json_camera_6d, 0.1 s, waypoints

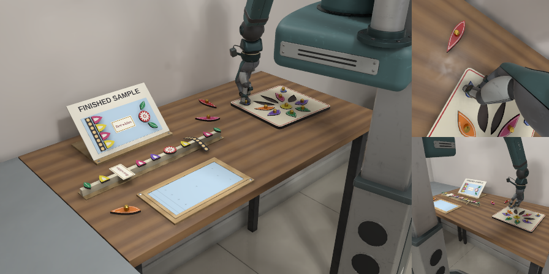R 149 -125 1584, 26 96 -9, -35 18 92, 0, tips 45 45 119, 20 45 120, 5 40 64. Base. Camera 671, 0 -88 -48
{"arm": {"position": [0.149, -0.125, 1.584], "rotation": [-0.900, 0.210, -0.383, -0.349, 0.182, 0.919], "gripper": 0.000, "thumb": [0.045, 0.045, 0.119], "index": [0.020, 0.045, 0.120], "middle": [0.005, 0.040, 0.064]}, "base": [0.000, 0.000, 0.000]}

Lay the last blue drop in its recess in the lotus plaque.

{"arm": {"position": [0.150, -0.124, 1.584], "rotation": [-0.897, 0.212, -0.387, -0.353, 0.183, 0.918], "gripper": 0.000, "thumb": [0.043, 0.046, 0.119], "index": [0.020, 0.045, 0.120], "middle": [0.005, 0.040, 0.064]}, "base": [0.001, 0.000, -0.001]}
